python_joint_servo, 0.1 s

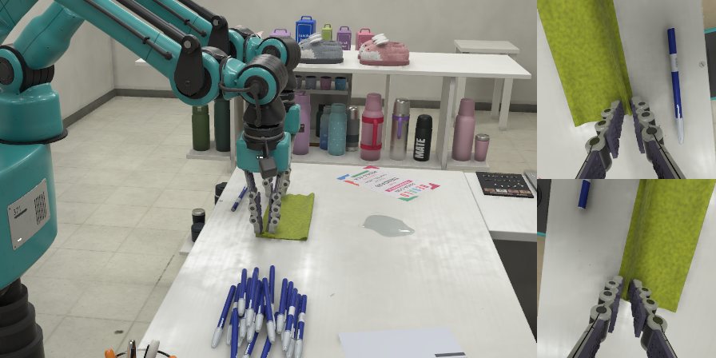R joints 8 45 120 7 91 -98, 663 -233 941, 0 12 -99, 100 0 0, 14. L joints -19 49 116 6 87 -71, 661 -64 942, 1 -12 -99, -100 0 -1, 14. Torso joints 166. Camera 801 -1243 1402, -12 93 -35, 99 13 1
right.servo_j([0.135, 0.792, 2.096, 0.124, 1.582, -1.708])
right.gripper.move(0.014)
left.servo_j([-0.326, 0.862, 2.031, 0.108, 1.524, -1.245])
left.gripper.move(0.014)
torso.move(0.166)

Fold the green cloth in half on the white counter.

right.servo_j([0.137, 0.789, 2.107, 0.122, 1.584, -1.715])
left.servo_j([-0.329, 0.858, 2.040, 0.106, 1.527, -1.243])
left.gripper.move(0.015)
